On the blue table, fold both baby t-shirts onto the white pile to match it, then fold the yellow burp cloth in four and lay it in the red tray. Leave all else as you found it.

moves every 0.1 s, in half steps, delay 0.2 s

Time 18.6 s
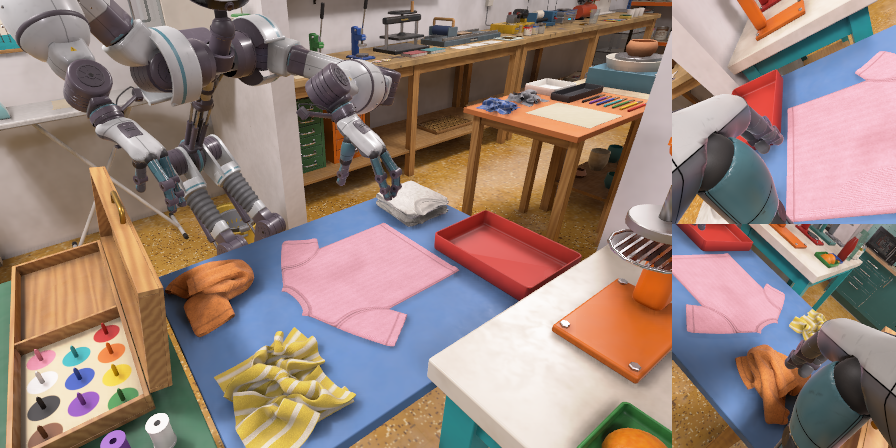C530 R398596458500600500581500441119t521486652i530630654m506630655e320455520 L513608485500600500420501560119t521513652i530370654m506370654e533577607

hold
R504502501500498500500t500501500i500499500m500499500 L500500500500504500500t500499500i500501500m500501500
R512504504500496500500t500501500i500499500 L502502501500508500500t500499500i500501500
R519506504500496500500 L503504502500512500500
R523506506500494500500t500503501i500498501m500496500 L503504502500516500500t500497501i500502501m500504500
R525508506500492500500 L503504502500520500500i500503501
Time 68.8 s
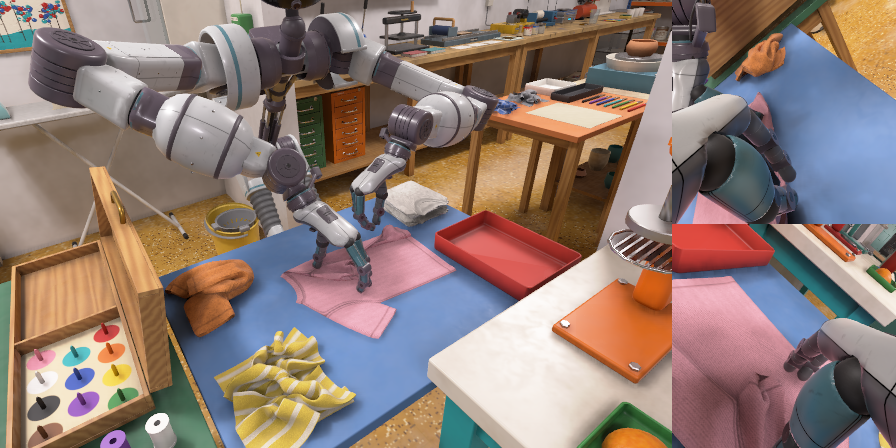C530 R496638436502600496579496438113t521490653i530624655m506624654e374529458 L517630480505600493583500556005t521455653i530429655m506429655e606592584

L502516494495500497500
L506510492495500497500
Rt501503501 L510506490497500498500
L516502487497500498500
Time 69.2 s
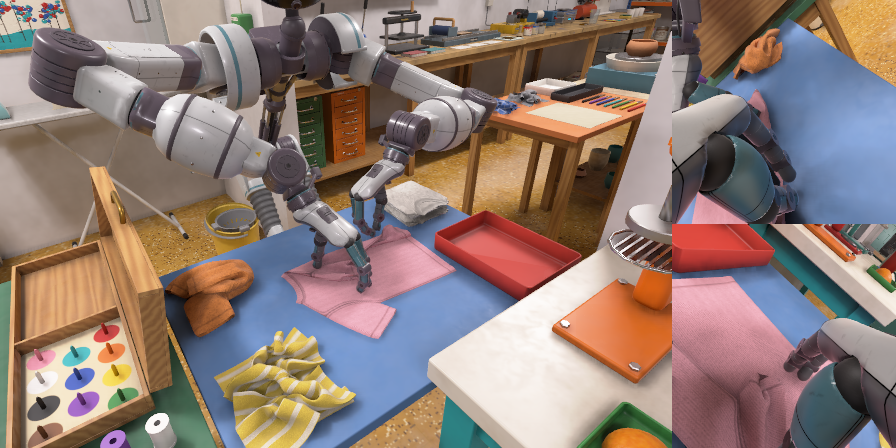C530 R496638436502600496579496438112t521491653i530624655m506624654e374529458 L518634479507599489583500555006t521455653i530429655m506429655e606594585

L520502485e504490501
L524502483497500498500
Rt501503501 L524502483
L525502486
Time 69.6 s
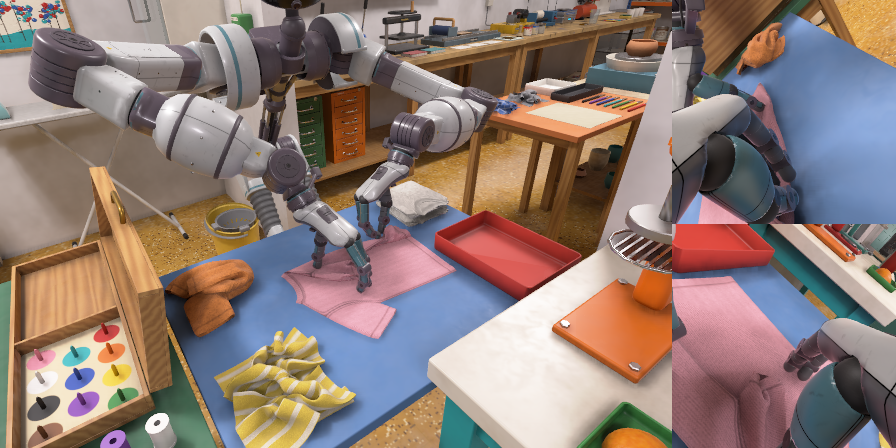C530 R496638436502600496579496438112t521492653i530624655m506624654e373529458 L521634476509599487583500555006t521455653i530429655m506429655e606594585

L524502487
Rt501503501 L525502488
L527504490
L527504492
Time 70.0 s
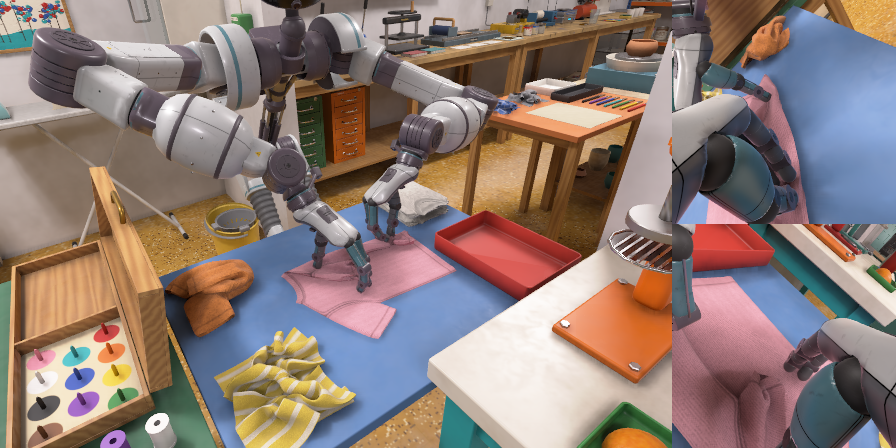C530 R496638436502600496579496438112t521492653i530624655m506624654e374529458 L527634473509599486583500555006t521455653i530429655m506429655e607593586

L527504492
L529502491498500499500
L529502491
L529502491
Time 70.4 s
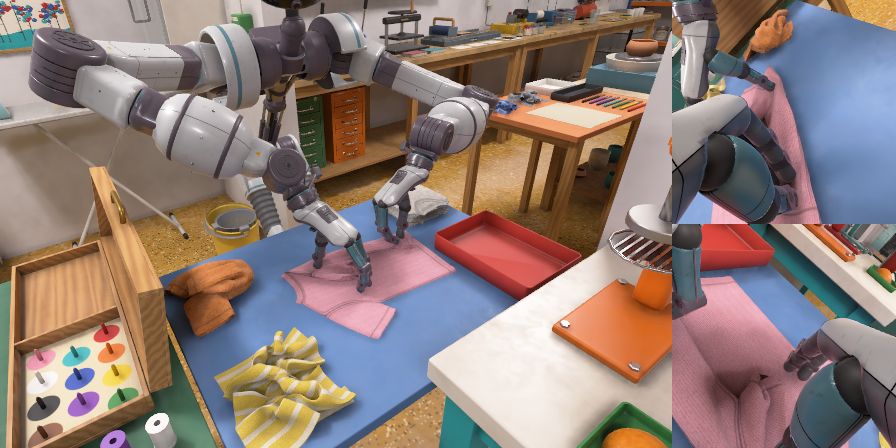C530 R496638436502600496579496438111t521492653i530624655m506624654e374529458 L532635472509599486583500555006t521455653i530429655m506429655e607593587

L530502489
L530502489
L527500490
L522500489500498500500
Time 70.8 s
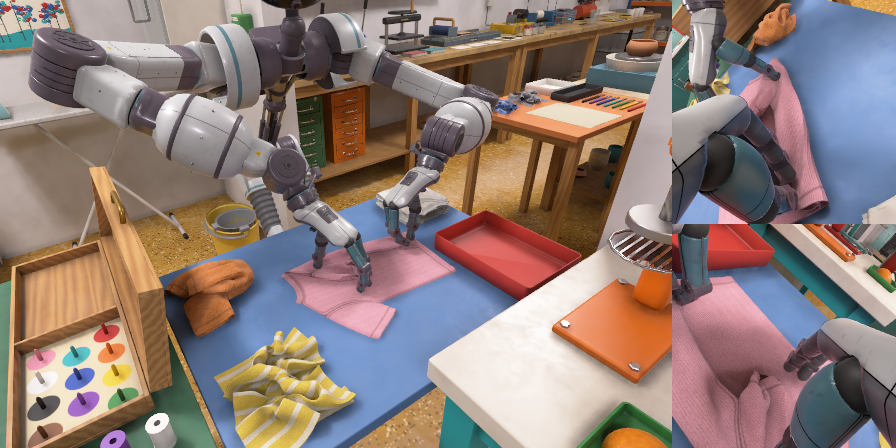C530 R496638436502600496579496438111t521492653i530624655m506624654e374529458 L539635469510598485583500555006t521455653i530429655m506429655e608592588

L519500487t500502500i500498500m500498500
L515498486502494501500
L510492485500492503500
L508488486500490503500t500502500i500498500m500498500e502488494
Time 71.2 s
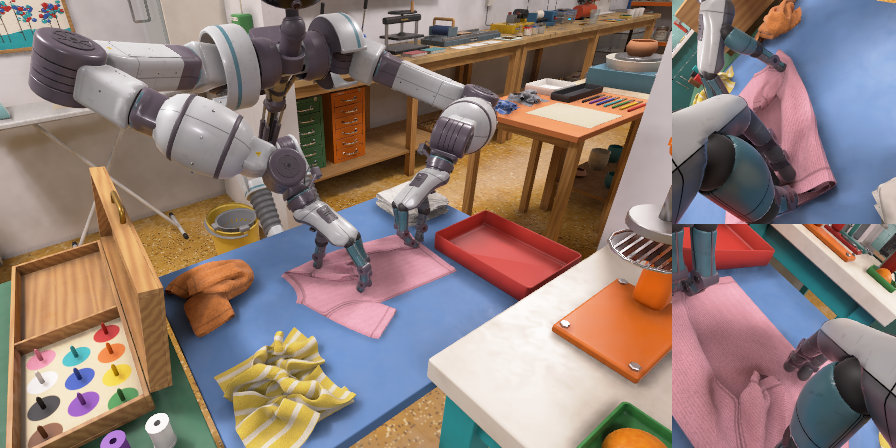C530 R496638436502600496579496438111t521492653i530624655m506624654e374529458 L543635467509598486583500556007t521456653i530428655m506428655e608592588

L508484486500490503500
L505480486500490503500t500503500i500497500m500497500
L504480488500490503500t500501500i500498500m500499500
L504478488500492500500t500503500i500497500m500498500
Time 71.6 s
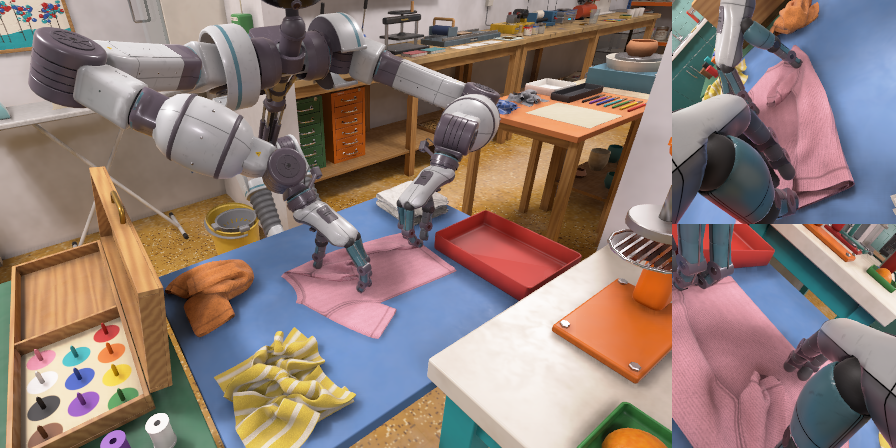C530 R496638436502600496579496438111t521492653i530624655m506624654e374529458 L545632464508599487578502562012t521458653i530426655m506426655e608590587

Rt501502500 L502476487500492500500t500502500
L499476487500492503500t500503500i500497500m500497500
L498478489500492503500
Rt501502501 Li500499500
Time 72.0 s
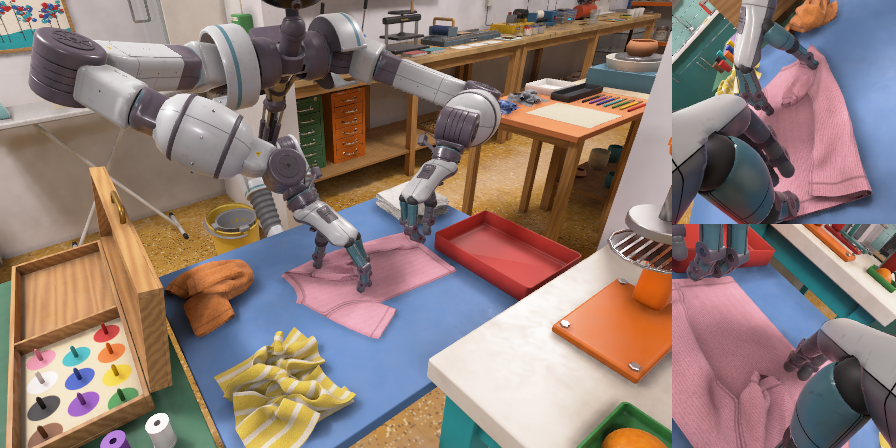C530 R496638436502600496579496438112t521492653i530624655m506624654e374529458 L545627461508599488574502567017t521461653i530423655m506424655e608588585

L500496497
hold
hold
R498496499 L500498497500498500500
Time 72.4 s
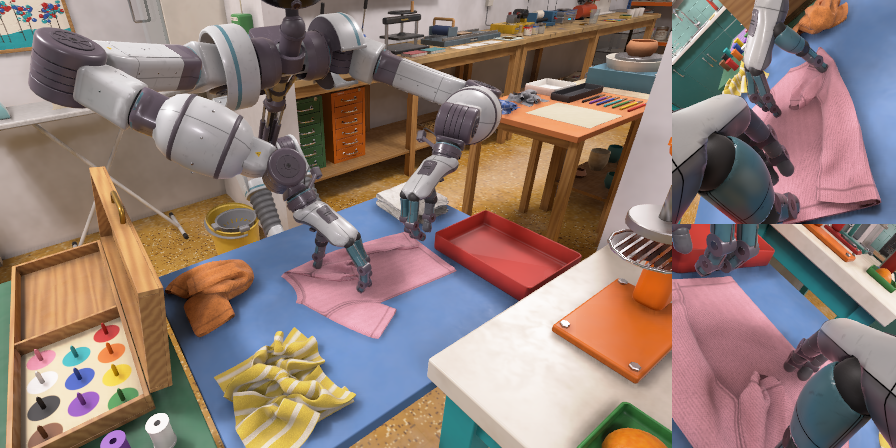C530 R496638436502600496579496438112t521492653i530624655m506624654e374529458 L545625460507599488572503569020t521462653i530422655m506422655e608587584

R498490499t501501500 L501496496502494501500t500501500i500499500m500499500
R500484500t500501500 L500494493502490501500
R500478500i500499500m500499500 L501492491502490501500t500502500m500499500
R501476498 L501492491502488504500i500499500
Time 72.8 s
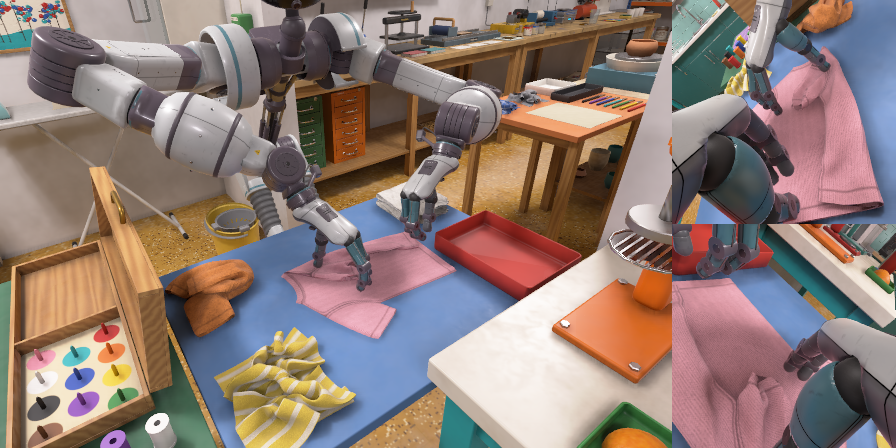C530 R496637436503600496579495438110t522493654i530624655m506624654e373528458 L545624460507599489570503571021t521462653i530421655m506421655e608587584

R501478498t499501500i500499500m500498500 L504494491502486504500i500499500m500499500
R502480497t500502500i500499500 L504496491502486501500i500499500
R503482492500498500500t500510501i500494501m500496500 L502496490502484501500t501501500i500499500m500499500
R508482486t500501500i500498500m500497500 L502498490500480503500i500499500m500499500
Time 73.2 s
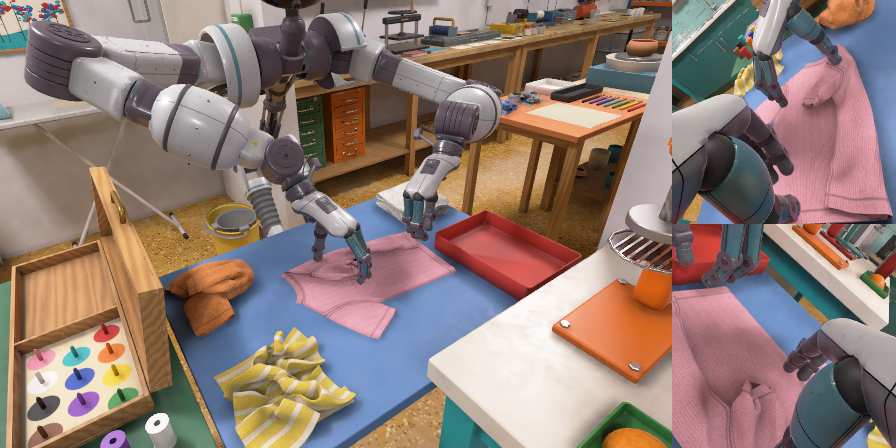C530 R496632436503600495579495438108t521494654i530623655m506623654e372526459 L546623458506599491563503578023t521464653i530420655m506420655e608587583

R509484480500498500500t500502499i500496499m500495500 L505498489500478503500t500502500i500499500m500499500e501496498
R514484473502498501500t500501499i500498499m500495500 L506498487500478503500t500501500i500499500m500499500e501494496
R516486470502496501500t500504499i500496499m500494500 L508498486500478503500t500501500i500499500m500499500
R517490468t500505500i500494500m500495500 L505502486500476503500i500499500
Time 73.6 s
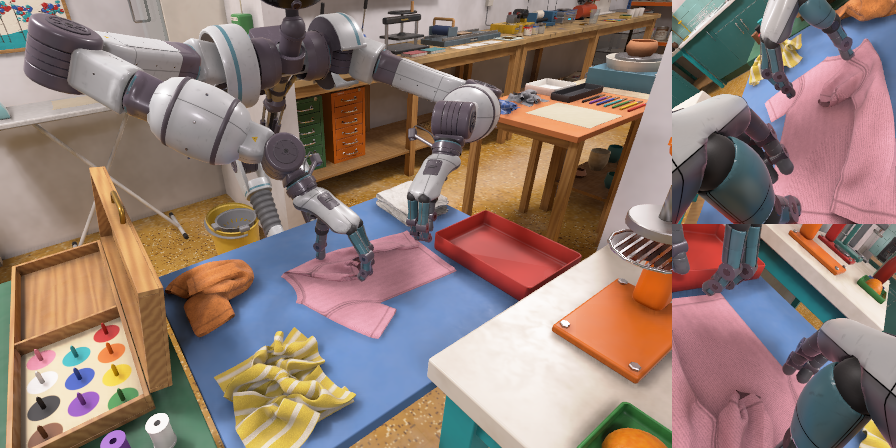C530 R498628432503600496579495440099t522498654i530618655m506618654e373523460 L547622456505600493551503586026t521465653i530419655m506419655e607586582

R516496470502498501500t500506500i500493500m500494500 L505502486500476503500
R515498472502498501500t500506500i500493500m500495500 L505502486500476503500
R514498473500496500500t500506500i500494500m500494500 L506502485502474501500
R514500473t500505500i500494500m500495500 L505502486502474501500
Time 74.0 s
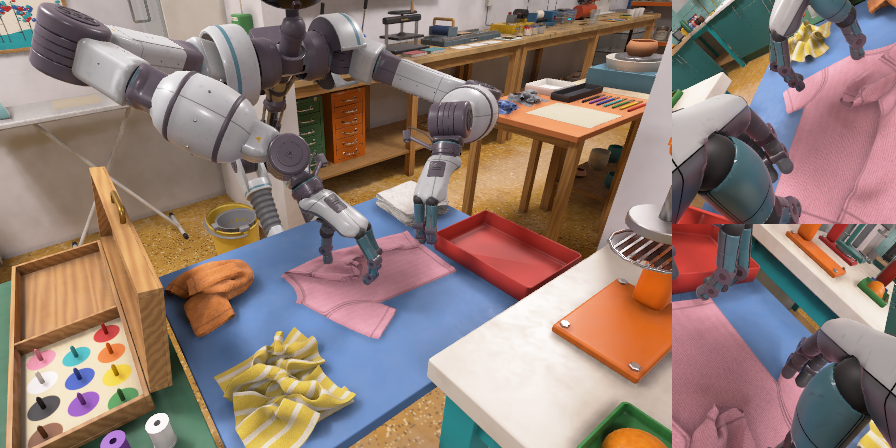C530 R501627426502600497581497441086t522504653i530611654m506611654e378519459 L548622453504600495535504594027t521466653i530418655m506418655e607587580

R514500473500498500500t500505500i500494500m500495500 L505502486500474500500
R513500475502498501500t500505500i500494500m500495500 L505504486500474500500
R515500476t500506500i500494500m500495500 L505506486502476501500
R515502476500496500500i500495500m500495500 L505506486502476501500e493500485
